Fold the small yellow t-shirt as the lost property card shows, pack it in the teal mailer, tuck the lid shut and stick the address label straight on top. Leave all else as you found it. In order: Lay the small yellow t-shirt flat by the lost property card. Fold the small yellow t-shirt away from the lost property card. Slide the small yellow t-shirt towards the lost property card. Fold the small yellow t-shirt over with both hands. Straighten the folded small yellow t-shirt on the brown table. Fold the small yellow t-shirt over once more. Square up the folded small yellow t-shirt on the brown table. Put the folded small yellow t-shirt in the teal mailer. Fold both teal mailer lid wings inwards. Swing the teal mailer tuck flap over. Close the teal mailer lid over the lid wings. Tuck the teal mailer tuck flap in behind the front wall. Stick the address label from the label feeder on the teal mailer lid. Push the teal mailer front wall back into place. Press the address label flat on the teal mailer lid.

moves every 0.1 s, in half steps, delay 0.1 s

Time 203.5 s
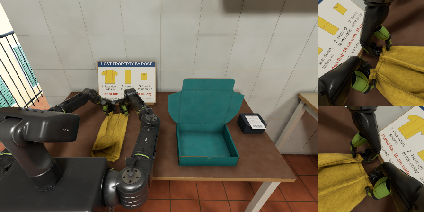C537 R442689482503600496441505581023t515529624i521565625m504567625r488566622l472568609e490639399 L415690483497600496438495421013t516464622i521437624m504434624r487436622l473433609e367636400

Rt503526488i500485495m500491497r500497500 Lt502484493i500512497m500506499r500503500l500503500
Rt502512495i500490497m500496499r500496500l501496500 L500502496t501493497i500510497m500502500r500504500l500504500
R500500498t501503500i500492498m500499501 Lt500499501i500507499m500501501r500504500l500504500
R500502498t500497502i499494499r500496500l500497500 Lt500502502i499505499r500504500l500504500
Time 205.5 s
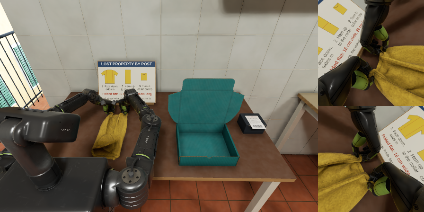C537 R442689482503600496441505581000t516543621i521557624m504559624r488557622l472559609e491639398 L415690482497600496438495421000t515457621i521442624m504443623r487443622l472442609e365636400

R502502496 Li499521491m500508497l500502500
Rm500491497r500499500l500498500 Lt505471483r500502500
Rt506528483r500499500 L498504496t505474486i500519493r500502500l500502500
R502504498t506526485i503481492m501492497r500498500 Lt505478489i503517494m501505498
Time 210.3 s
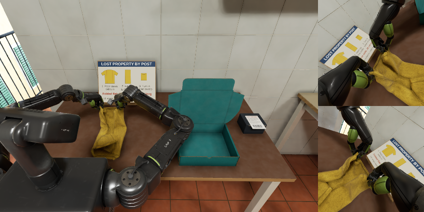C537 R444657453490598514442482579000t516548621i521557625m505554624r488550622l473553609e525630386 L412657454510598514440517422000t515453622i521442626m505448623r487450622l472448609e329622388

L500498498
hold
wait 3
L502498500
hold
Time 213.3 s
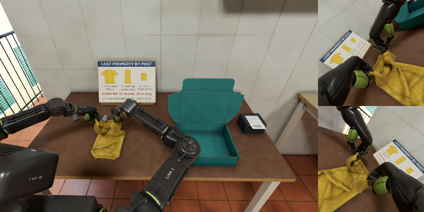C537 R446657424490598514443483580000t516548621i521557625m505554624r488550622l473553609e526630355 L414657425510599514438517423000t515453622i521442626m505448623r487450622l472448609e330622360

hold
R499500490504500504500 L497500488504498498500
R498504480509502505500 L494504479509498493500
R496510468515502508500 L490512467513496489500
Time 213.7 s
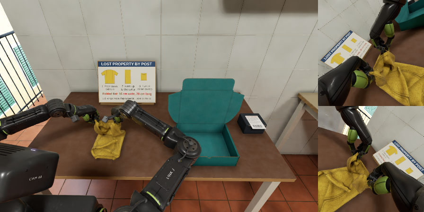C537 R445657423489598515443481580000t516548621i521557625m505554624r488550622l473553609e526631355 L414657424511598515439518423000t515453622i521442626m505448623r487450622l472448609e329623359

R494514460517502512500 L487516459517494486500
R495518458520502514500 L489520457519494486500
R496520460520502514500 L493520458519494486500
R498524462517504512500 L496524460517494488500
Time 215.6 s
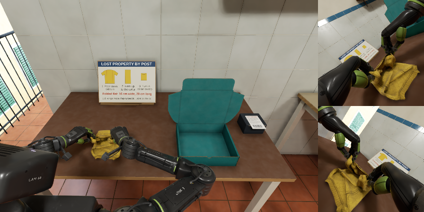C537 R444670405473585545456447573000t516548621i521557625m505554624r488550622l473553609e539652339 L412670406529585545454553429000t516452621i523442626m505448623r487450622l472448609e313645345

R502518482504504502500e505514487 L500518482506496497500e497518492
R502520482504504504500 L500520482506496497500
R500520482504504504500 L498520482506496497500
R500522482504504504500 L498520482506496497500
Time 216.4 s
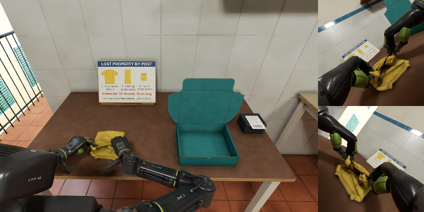C537 R444679399472580553462440571000t516548621i521557625m505554624r488550622l473553609e540661332 L411679399529580552460560430000t516452621i523442626m505449623r487450622l472448609e312655341

R499510492502502502500 L499510490504498498500
R500504496
R500500498
hold
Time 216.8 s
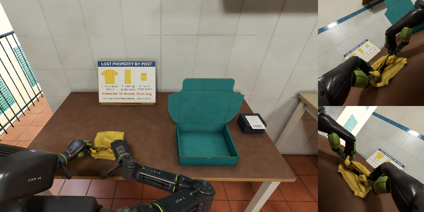C537 R444681397472579555464438570000t516548621i521557625m505554624r488550622l473553609e540664330 L411682398530578554462562431000t516452621i523442626m505449623r487450622l472448609e312658339

hold
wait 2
R500496498498500498500i498475489 L500498500496500502500
R502496498496500496500t503522487i499482492m500494496r500503500l500503500 L500496500494502505500t504478487i497520491m500504498r500497500l500498500
R501494494494500497500t500499499i499497498m500504500r500508500l499509500 L502494496492502505500t501501499i498505497m499493501r500489500l499492500
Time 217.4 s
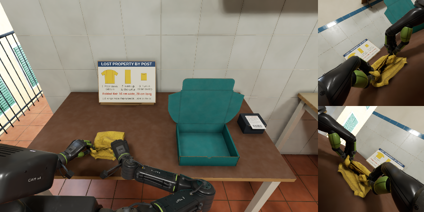C537 R444681397473580554463440571000t516548621i522557626m505554624r488550622l473553609e540664331 L411682398529580553462560430000t516452621i523442626m505449623r487450622l472448609e312657340

R501496490492500497500t499483503i499507500m499511501r500514500l500514500 L499496490492500505500t499517503i498494499m499487502r500485500l500486500
R501498488492500497500t498479504i498508500m500512502r500511500l500511500 L499496488492500503500t499521503i498493499m499486502
R501498488494500497500t499478504i499508500m500509501r500508500l501507500 L499498488494500503500t500521503i498492500m500490501r500493500l501492500
R500498486496500496500t500491501i499504500m500503500 L499498488494500503500t500509501i499496500m500497500l501496500
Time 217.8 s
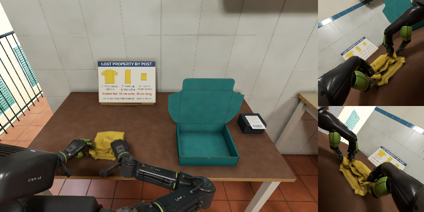C537 R445681396474583550462444574012t515536623i521562625m504563625r488562622l472565609e540661332 L411681396527583549460556427012t515464623i521438625m504437625r487437622l472436609e312655341

R501498488496500496500t500499500i500501500 L498498486494500503500t500501500i500499500
R501496488496500498500m500499500 L496498486496500502500t500498500
R502496486496500498500t500502500 L496496486496500502500
R503494488496500498500 L497494488496500502500t500495499m500501500r500504500l500504500
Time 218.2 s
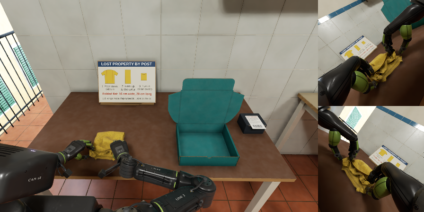C537 R445681393476585547461448576023t515527624i521566625m504566625r488566622l473568609e540660333 L411681394525585545459552425023t515472624i521434625m504434625r487434622l473432609e312654341

R501492490496500498500 L499492490496500502500t501489497i500504499m500502499
R499492494 L497492494496500502500t501484496i499507499m500504499
R500490496498500498500 L498490498i499506499
R502488498498500498500 L498488498498500502500t499509503i500497501m500498501r500496500l500496500
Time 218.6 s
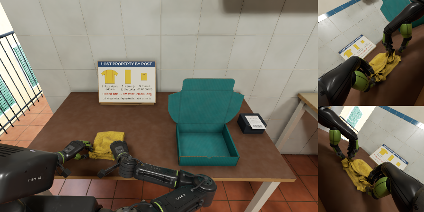C537 R445680392477587544461450577022t515528624i521566625m504565625r488566622l473568609e540659333 L410680392524587543458549424007t516460621i521439624m504437624r487438622l473436609e312652341

R502486498498500498500 L498486498
R502486498498500498500 L500486498498500500500t499513503e499484506
R502486498e505484506 L500488498498500500500
R502490498498500500500 L500490498498500502500
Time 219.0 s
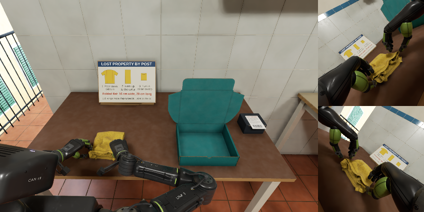C537 R446678391478588543460452578022t515528624i521566625m504565625r488566622l473568609e540657334 L410678392523588542457548423021t515471624i521435625m504435625r487434622l473432609e312650342

R502492500 L500490498
R500496500 L500494498
R500496498
hold
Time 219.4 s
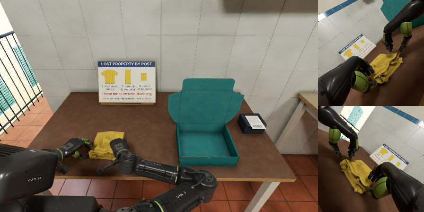C537 R446677391478588542460453579022t515528624i521566625m504565625r488566622l473568609e541655335 L410677392522588541457547423022t515472624i521435625m504434625r487434622l473432609e312648343

hold
R502490504498498498500 L496490502496500500500
R507482507496498496500 L493482507494500503500
R510472513491498495500 L489472511492502505500
R512466517489498493500 L488466515491504505500
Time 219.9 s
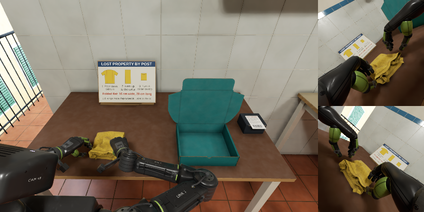C537 R446675392479589540459454579022t515528624i521566625m504565625r488566622l473568609e541653335 L409675393522589539457545422022t515472624i521435625m504434625r487434622l473432609e311646343

R514462519489496493500 L486462518489502505500
R514462515489496495500 L488462515489502505500
R511470511492498497500 L491470511492502505500
R507478507496498496500 L493478507496502502500
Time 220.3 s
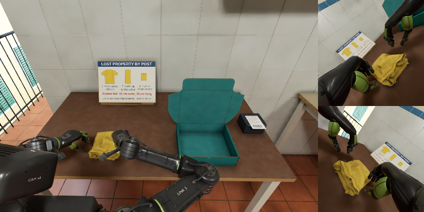C537 R449668396482593532455463581022t515528624i521566625m504565625r488566622l473568609e542646338 L406668396519593531453537419022t515472624i521435625m504434625r487434622l473432609e311639344

L496488502
L498494500498500500500
L500498498
hold
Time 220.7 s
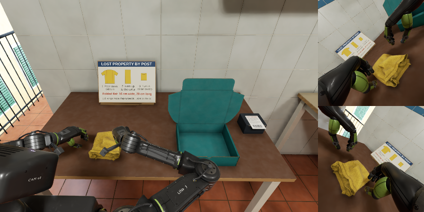C537 R450666397484594530454466582022t515528624i521566625m504565625r488566622l473568609e541643339 L405666397518594529452534419022t515472624i521435625m504434625r487434622l473432609e311636344

R500498498
hold
L500500498
R500500500
L500500500
R500498498498500500500
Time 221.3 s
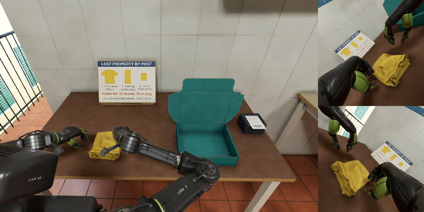C537 R450666397484594530454465582022t515528624i521566625m504565625r488566622l473568609e541643339 L405666397518594529452534419022t515472624i521435625m504434625r487434622l473432609e311636344

L500498498
hold
R499498510498500498500t500499500i500501500m500501500r500501500l500501500 L501498508498500502500t500501500i500499500m500499500r500499500l500499500
R495498531491500495500 L505498530492502505500
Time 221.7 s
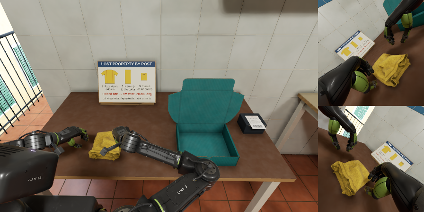C537 R450666397483594530454466582022t515528624i521566625m504565625r488566622l473568609e541643339 L405666398518594529452534419022t515472624i521435625m504434625r487434622l473432609e311636344

R492500551485498492500t500497500i500502500m500503500r500503500l500503500 L512498551485502508500t500503500i500497500m500497500r500497500l500497500
R487500566479496490500 L516498567479504510500m500498500l500498500e545474545
R486500576475496491500t500496500i500504500m500504500r500504500l500504500 L518498574475504513500t500504500i500496500m500496500r500496500l500496500e556468552
R485500580473496489500i500503500 L519498578474504515500
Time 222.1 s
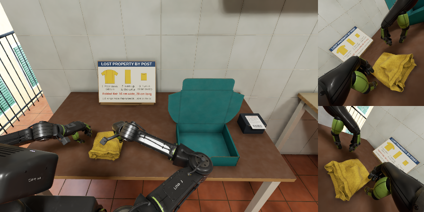C537 R449666407488597519451478584027t515526624i521568625m504568625r488568622l473570609e535641346 L407667407513597518449522417027t515474624i521432625m504432625r487432622l473430609e317633351

R485504578470496487500t500496500i500504500m500504500r500504500l500504500 L521502578474504515500t500504500i500496500m500496500r500496500l500496500
R482504576470496487500 L521502576473504513500
R482514576471498489500e411476550 L520514574471504511500
R482530576473500493500 L518526574473500507500
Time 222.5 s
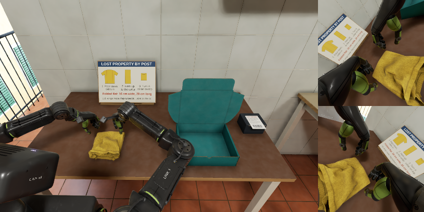C537 R446668423497600496447502585035t515522624i521572625m504572625r488572622l473574609e519636359 L411668424503600497445499416035t515478624i521428625m504428625r487427622l473426609e333629362

R489542562475502497500 L515540561476498503500
R492550539480502500500 L508548539482498500500
R498548518488504501500 L502548520488498501500
R500540504496502500500 L499540506494498501500
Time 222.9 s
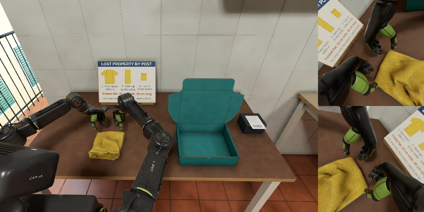C537 R443675435500598478447518583036t515521624i521572625m504573625r488573622l473575609e500635367 L414674435500598479445482418036t515479624i521427625m504427625r487427622l473425609e352631370

R502526500 L500526500
R502512500500500498500 L500510500
hold
hold
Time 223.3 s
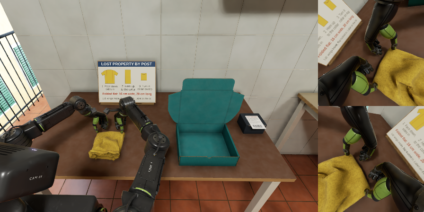C537 R443682437500597474448522583036t515521624i521572625m504573625r488573622l473575609e498638367 L414682437500597475446478419036t515479624i521427625m504427625r487427622l473425609e354634370

hold
R500502496 L500502496
R499506494 L501508494
R499514494 L501516492
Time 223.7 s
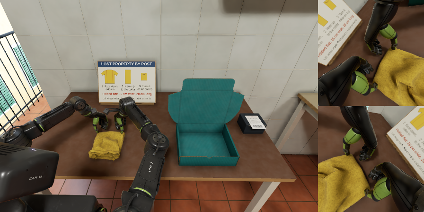C537 R443683437500597474448522583036t515521624i521572625m504573625r488573622l473575609e498638367 L414683437500597475446479419036t515479624i521427625m504427625r487427622l473425609e354634370

R499516494 L501518492
R497514494 L501514494
R500508496 L501508494
L500504496
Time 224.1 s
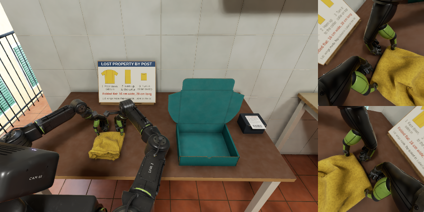C537 R442686436500597474448522583036t515521624i521572625m504573625r488573622l473575609e499640367 L414687436500597475446479419036t515479624i521427625m504427625r487427622l473425609e353636370

Le504492504
R500498496 L500498498
hold
hold
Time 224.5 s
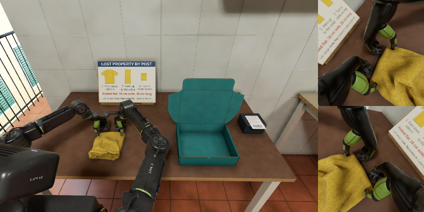C537 R442687436500597474448522583036t515521624i521572625m504573625r488573622l473575609e499641367 L414687436499597475446479419036t515479624i521427625m504427625r487427622l473425609e353635370

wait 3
R500500498 L500500496
L500502496
R500502496 L500502496
R500502496 L500502496
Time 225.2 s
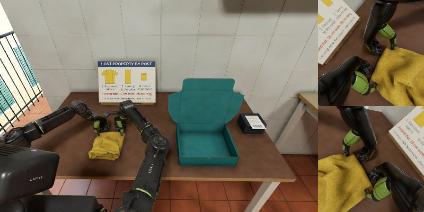C537 R442687436500597474448522583036t515521624i521572625m504573625r488573622l473575609e499641367 L414688436500597475446479419036t515479624i521427625m504427625r487427622l473425609e353636370

R500502496 L500502498
R500502496t501504500i500499500m500499500r500494500l500494500 L500502496t501496500i500501500m500501500r500506500l500506500
R502500496t501510498i500496499m500497499 Lt501489498i500505499m500503499
R502500496t501506499i500497500m500499500 L499500494t502479495i500510498m500506499
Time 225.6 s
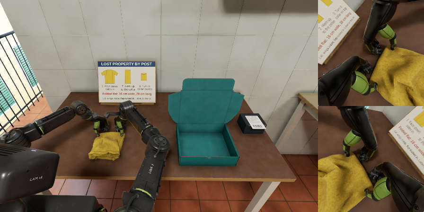C537 R442688435500597474448522583034t515523624i521572625m504572625r488570622l473572610e499642367 L414688435500597475446479419034t515477624i521428625m504428625r487430622l472428609e353636370

R502500496t501519495i499490498m500495499r500498500 L498500496t503467487i499518495m501510497r500503500l500502500
R502500496t503529489i499484496m500492498r500499500l500499500 L498500496t505464482i499521493m501512496r500502500l500502500
R502500496t504533485i499481494m500489497r500498500l500498500 L500500496t503473486i499517494m501511497r500504500l500504500
R502498496t503525488i500484495m500490497r500496500l500496500 L499500494i500517494m500508498r500504500l500504500
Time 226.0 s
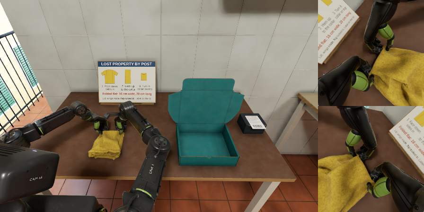C537 R443688435500597474448522583004t517544619i520562623m504565624r488567622l473569609e500642366 L414689435500597475446479419000t516453617i521438623m504437623r487434622l472432609e352636369

R504498496i500484494m500492498r500495500l500496500 L497502494t503480490i500518494m500508498r500504500l500504500
R503500494t503521489i499482494m500492498l500496500 L497502494t504478487i499521492m500509497r500504500l500504500
Rt503522487i499480492m501491497r500496500l500496500 L497502494t503479488i498521492m500509497r500504500l500504500
R502498496t503524486i499478492m501490497r500496500l500496500 Lt503477486i499523491m500510496
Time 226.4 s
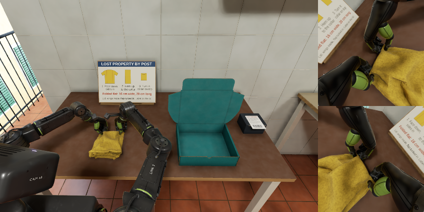C537 R443688434500597474448522583001t517547619i521563624m504562624r488562622l472564609e501642366 L414689434500597475446479419000t517452618i521437624m504439624r487439622l472436609e351637369

R502498496t504525485i499477491m501489496 L498500496t504476486r500502500l500502500
R502500496t503526485l500498500 L498502496t504476485i501524491m501510496r500502500l500502500
R502500496t504527484i500476491m500489496r500498500l500498500 L497502494t503475485
R502498496m500489496 L497500494i497525490m501510496r500502500l500502500
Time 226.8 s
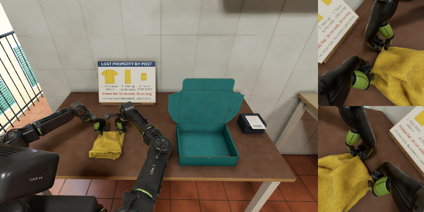C537 R443689434500597474448522583000t516547619i517563625m504560624r488558622l472560609e501642366 L413689434500597475446479419000t518450618i525437625m504442623r487442622l472440609e350637369

R501500494i501475489r500498500l500498500 L497500494m500509497r500502500l500502500
Rt501528482i493475489m500487494r500498500l500498500 Lt504478486i494523490m500510497l500502500
Rm500487494l500498500 Lt505478486i496524490r500502500
Lt506477486i497525490l500502500
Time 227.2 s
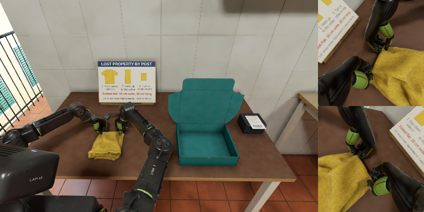C537 R443689433500597474448522583000t518547619i523563626m504560625r488556622l472558610e502643366 L413689433500597475446479419000t515448617i523439625m503443624r487444622l472443609e350637369

Ri499473489 Lm502511495r500502500
Rr500499500 L500502496t504477486r500502500l500502500
Rt504529482 Lt505477485i494525489m501511495
Ri500473488m501488495l500499500 Lm501512495r500502500l500502500
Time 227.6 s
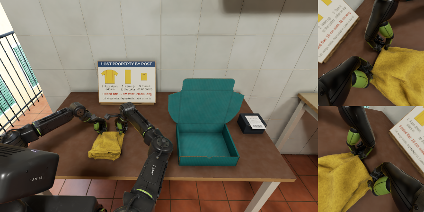C537 R443689433500597474448522583000t517547620i519563626m503559624r488555622l472557609e502643366 L413689433500597475446479419000t515446617i525440626m504443624r487446622l472444609e350637369

L500502498
Ri499472488r500499500 Lt506477484i495527488
Rt503530481m502487494l500499500 Lm502513494
Lt506476484
hold
Lr500501500l501501500
R500498496 L498498498
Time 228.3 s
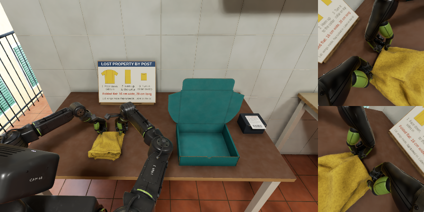C537 R444689433500597474448522583000t519547620i524562626m505559625r488553622l472555609e502643366 L413689433500597475446479419000t515446618i524439626m504443625r487448622l472446609e350637369

R500488496502500500500 L498490498
R500476498504500502500 L500476498502500502500
R502464498506502501500t502529482i496473488 L500462498504500502500
R502454496508502501500t501523488i496477491m500489495 L500452500508498499500i496528487
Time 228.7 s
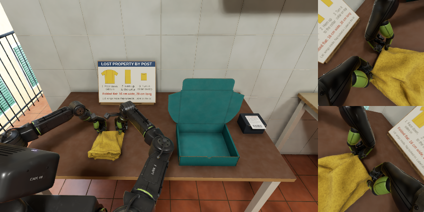C537 R443686433500597476448520583000t519547620i524563626m505559625r488553622l472555609e503642365 L413686433499597476446479419000t515445618i524439626m504443625r487449622l473447609e350636369

R502450496510500499500t500516493i497481493m500491497 L498450500510498499500
R502448500514500498500t500510496i500484494m500493497r500499500 L498448502514498500500
R502448502516502500500i499483495l500499500 L498446502516498500500
R500448502518504500500 L500448504518498500500e485470494
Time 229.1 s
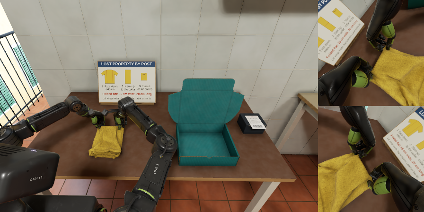C537 R444677434500599483449514585000t518547621i521563626m504559626r488553622l472555609e506638365 L413677434499598483447485417000t515445618i524439626m504443625r487449622l473447609e347631368

R500446504518502500500e514472496 L498448504518498500500
R501448506518502500500e513474494 L498448504518498500500
R501446508520502500500t500512495i499483494 L499448508520498500500
R503452508520504498500 L499452508520498500500
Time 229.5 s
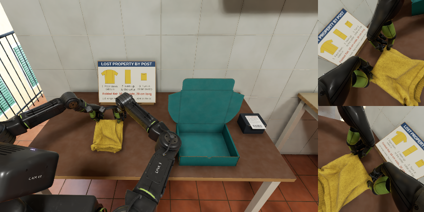C537 R444665436499600498451501587000t518546621i521562627m504559626r488553622l472554609e509633364 L413665436500600498448498414000t515445618i524439626m504443626r487449622l473447609e344624367

R503450510522504500500 L499450508522498500500
R501450510524502501500i499484494 L499450508524498499500
R501450510524502499500t500513494i499483494m500492497 L499452510524498499500
R501452512526502499500t500518491i499480492m500491496 L499452512524498499500
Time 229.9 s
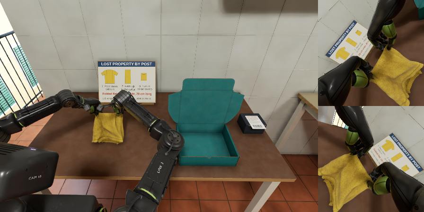C537 R444654439500599515452486587000t518546621i522562627m504559626r488553622l472554609e512630363 L413655440500599515449513415000t515445618i523439626m504442626r487449622l473447609e341621366

R502452514526502499500t500513494i499483494m500492497 L500454514526498499500
R502456514524502501500t500516493i498482493m500491496 L500456516526496499500
R500460514522502502500t499512495i498484494m501492497r500499500 L500460514522498500500
R499466512520502500500t500516493i498481493m501491496 L499466512518498498500
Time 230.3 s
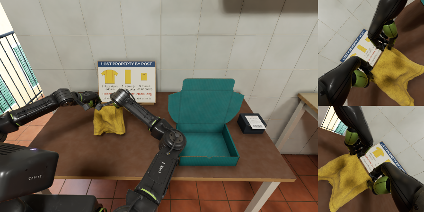C537 R444645443500594533454471584000t518546621i522562627m503559626r488552622l472554609e513628362 L413645444500594533451528417000t515445618i523439626m504442626r487449622l473447609e339619365

R501472510516502498500t500512494i498483494m501492496 L499474508514498498500
R501482506510502501500 L501482506510500499500
R500490500504500502500t499512495 L500490502506500499500
R502496498
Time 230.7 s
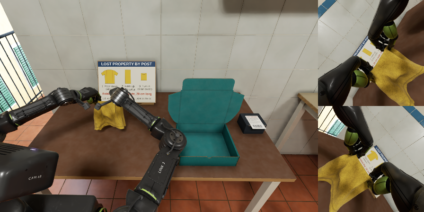C537 R444640446500591542455463581000t518546621i521562627m504558626r488552622l472554609e514628362 L413640446501591541452536420000t515445618i523439626m504442626r487449622l473447609e339618364

hold
hold
hold
Rm500493497
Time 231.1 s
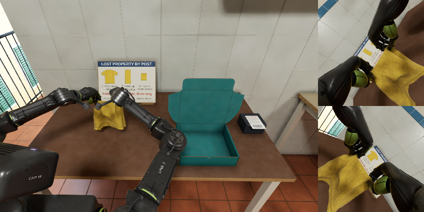C537 R444640446500591542454463581000t517546622i521562627m504558626r488552622l472554609e514628362 L413640446500591542452537420000t515445618i523439626m504442626r487449622l473447609e339618364

hold
hold
Rt500515493i500482493m501492496
Rt501519491i499480493m501491496
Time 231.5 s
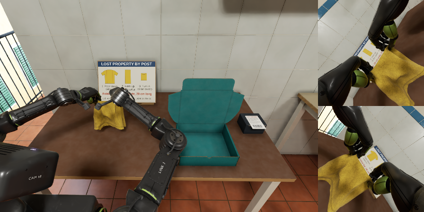C537 R444640446500591542454463581000t517546622i521562627m504558626r488552622l472554609e514628362 L413640446500591542452537420000t515445618i523439626m504442626r487449622l473447609e339618364

Rt502523488i499478491m501490495
Rt500517492i499481493m500492496
Rt500515493i499482493l501499500
Rt499513494i498483494
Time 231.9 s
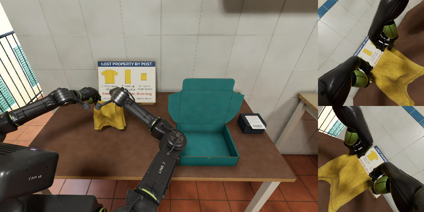C537 R444640446500591542454463581000t518546622i522562627m504558626r488552622l472554609e514628362 L413640446500591542452537420000t515445618i523439626m504442626r487449622l473447609e339618364

Rm501493497
hold
Rt501517492i500481493m501491496
Rt501521489i500478492m500490495
